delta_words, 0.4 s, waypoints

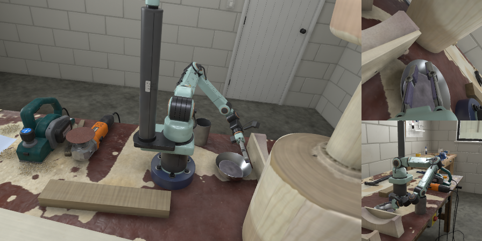R 329 570 667, 17 35 -92, -48 -79 -38, 16. Camera 643, 6 54 84, 99 -11 0

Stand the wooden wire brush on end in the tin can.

R up 60 away 50 tipaway 0 open 22
